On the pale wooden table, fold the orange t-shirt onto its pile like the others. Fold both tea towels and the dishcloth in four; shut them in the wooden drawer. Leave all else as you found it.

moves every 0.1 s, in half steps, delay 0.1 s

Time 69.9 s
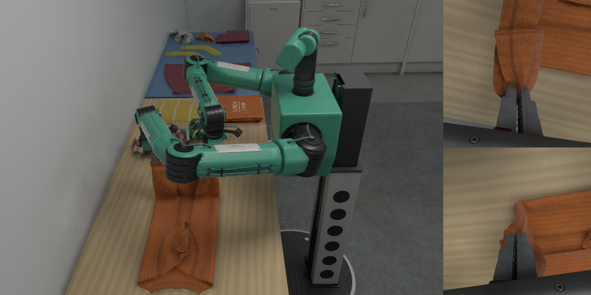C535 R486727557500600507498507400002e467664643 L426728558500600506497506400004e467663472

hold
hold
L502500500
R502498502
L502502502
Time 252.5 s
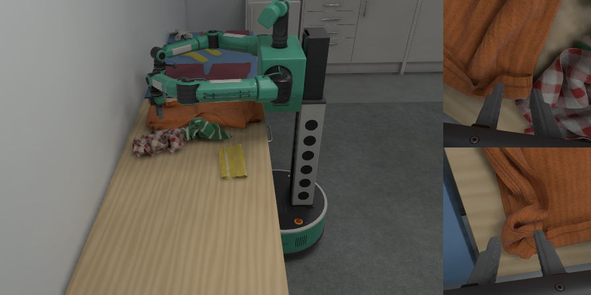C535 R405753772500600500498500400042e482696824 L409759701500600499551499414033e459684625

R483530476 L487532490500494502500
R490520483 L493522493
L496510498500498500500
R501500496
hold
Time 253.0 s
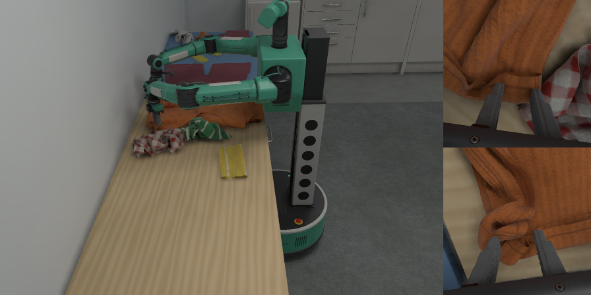C535 R401761767500600500498500400042e478700818 L405767700500600500555500417033e459689627

hold
R502496498500494502497
R502498498500486502500
R502498500500476500500
R500498500500470500500
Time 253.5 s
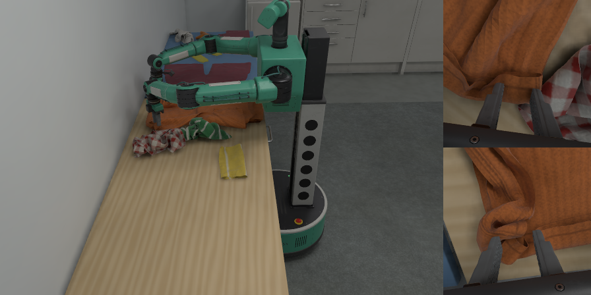C535 R401761767499600500502500400039e478700819 L405767700500600500555500417033e459689627

R500498498500468500500 L502500496
R502498498500468500500
R502498498502468500500e499492496
R502498498502468502497
R502498498500468502500
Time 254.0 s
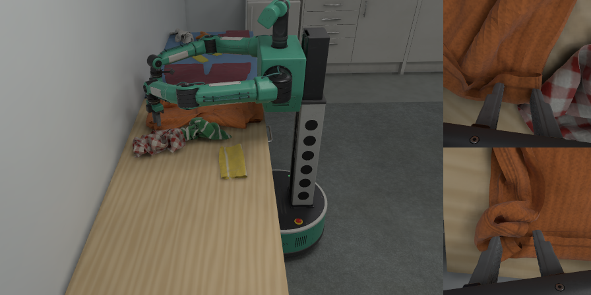C535 R400761767500600500531500405039e478699818 L405767700500600500555500417033e459689627

R502500500500468500500 L502500498
R502500500500468500500
R502498498500468500500 L502500498
R502498498500470500500
R500498498500468500497 L504500499
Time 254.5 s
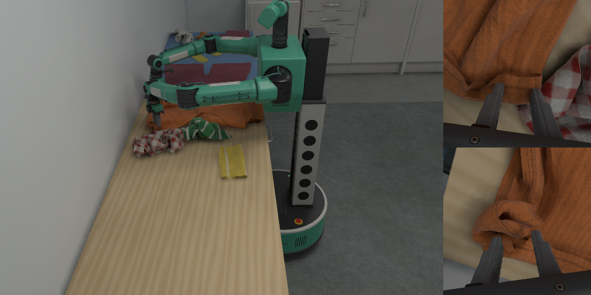C535 R400761767500600500558500419036e478699818 L405768700500600500555500417033e459689627

R500500498500468502497
R502500498500468502500 L502500498
R502500498500468500500
R502498498502468500500 L502500498
R502498498502468500500e493494491
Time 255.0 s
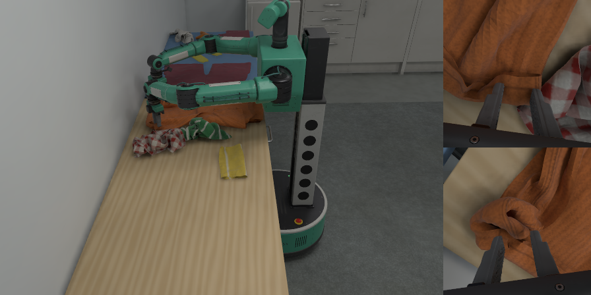C535 R400762767500600500580500440033e478700818 L405768700500600500555500417033e459689627

R502498498500470502500
R502498498500470502500 L502498498
R502500500500468500497 L502500498
R502500500500468500500
R502502498500468500500 L502502498
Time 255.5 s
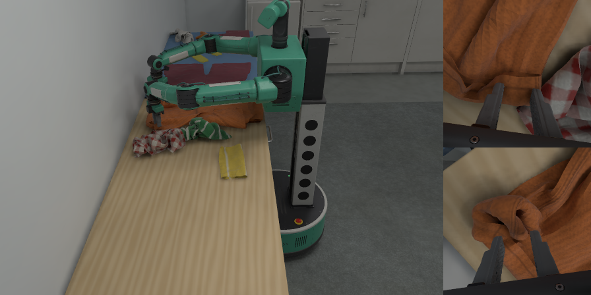C535 R400762767499600500594500466030e478699818 L405768700500600500555500417033e459689627

R502508498500468500500 L502508498
R502516498500470500500 L502514498
R502516498500476502500 L500514498502500500497
R502512498500482502500 L500510498
R502506498 L502504496
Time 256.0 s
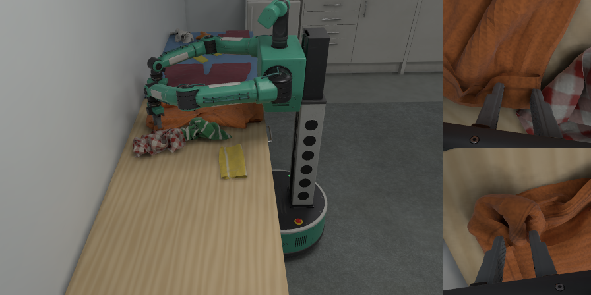C535 R400765767500600500600500493030e478701818 L405771700500600500555500417030e459691627

hold
hold
hold
L502498498500500500503
hold
hold
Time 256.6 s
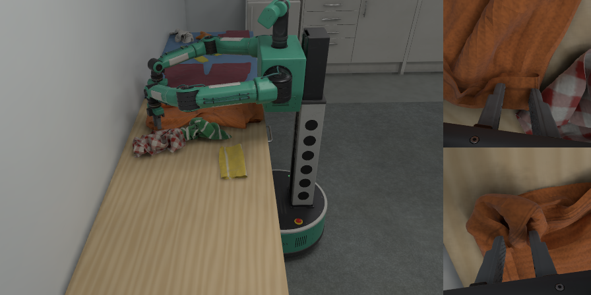C535 R400766767499600499600501497030e478701818 L405772699500600500555500417033e459691626

L502498500500500500497
R502502500 L502500500
R500514500502498500500 L502504500
R500526500502498498500e492508485 L502506500500502502500
R500530500e492508485 L502506500
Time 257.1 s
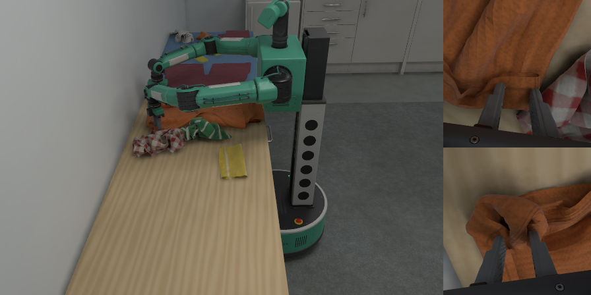C535 R400768767499600500600501497030e478702818 L405773700500600500555500417030e459692627

R500522502500500500497 L502504500
R502512500 L502502500500500500503
hold
L502498498500500500497
hold
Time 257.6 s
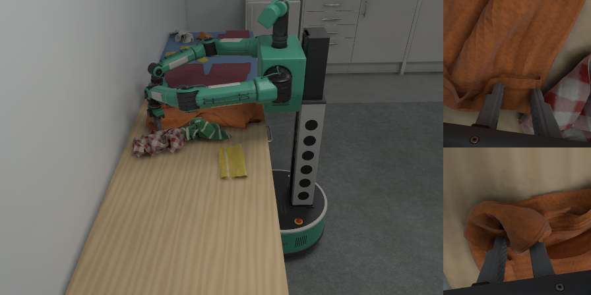C535 R400773767500600500600500498027e478703817 L405774700499600500555500416033e459692627

hold
hold
R502496498500500500490
R502498498500500500490
L502498500500500500503
hold
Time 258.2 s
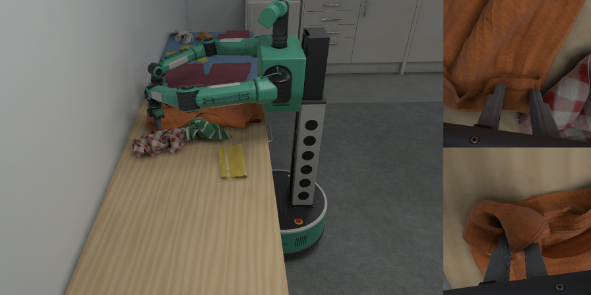C535 R400773767500600500600500498017e478703817 L405774700500600500555500416030e459692627

R502496498500500500492 L502498498500500500497
hold
hold
hold
R500498500502500500495
hold
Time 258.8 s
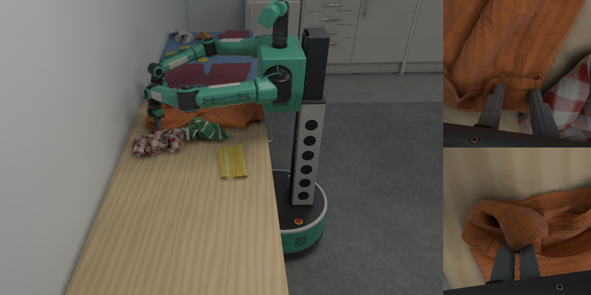C535 R400773767500600500600500498007e478703817 L405774700500600500555500416030e459692628

R502498498500500500500 L502498498500500500503
hold
L502498500500500500497
hold
hold
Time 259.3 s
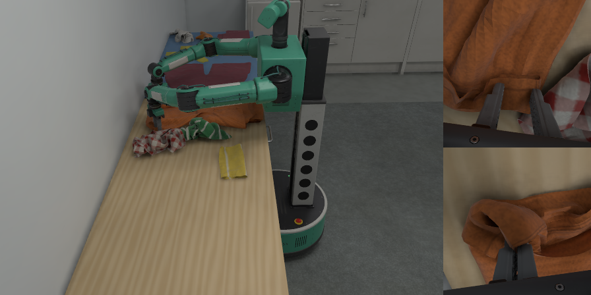C535 R400773767500600500600500498003e478703816 L405774700500600500555500416030e459692628

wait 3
L502500498500500500503
L502508498
L502514498500500500497
L502514498
L502508498
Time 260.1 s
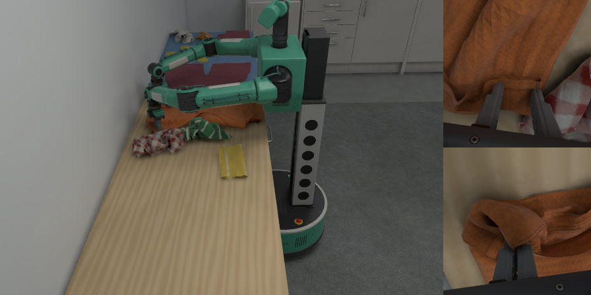C535 R400773767500600500600500498003e478703816 L405776700500600500555500416030e459693628

hold
hold
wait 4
L502504498
hold
L502504498500500500503
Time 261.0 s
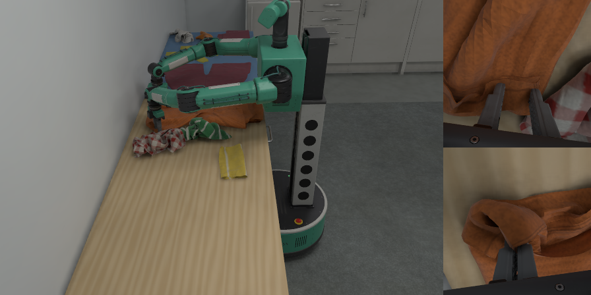C535 R400773767500600500600500498003e478703816 L405776700500600500555500416030e459694628

hold
L502502496500500500497
hold
L502504498
hold
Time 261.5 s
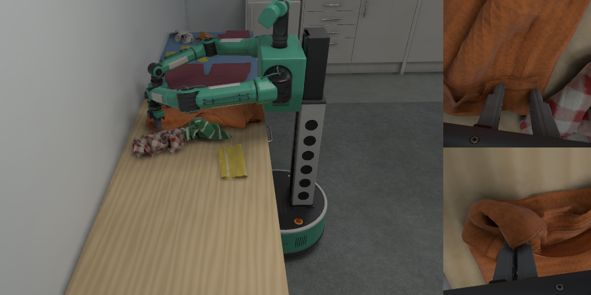C535 R400773767500600500600500498003e478703816 L405776700500600500555500416030e459694628

hold
L502502498500500500496
L502504498
L502504496500500500494
hold
L502504498500500500494
